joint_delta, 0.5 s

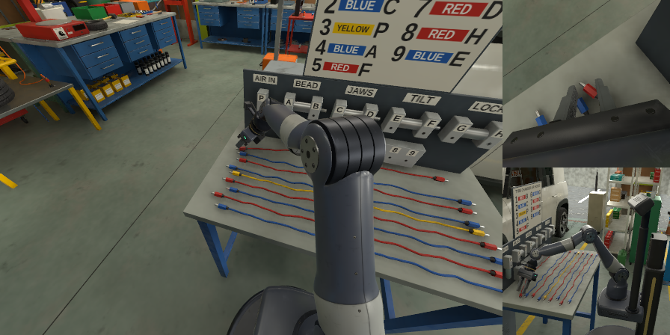R joints -29 44 60 29 51 -55, 583 391 44, 19 54 -82, 95 -33 0, 32. Torso joints 325. Base. Camera 18 178 531, 66 20 -73, 29 -96 0

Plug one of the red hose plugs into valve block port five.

R527553405548654307500 B500500500
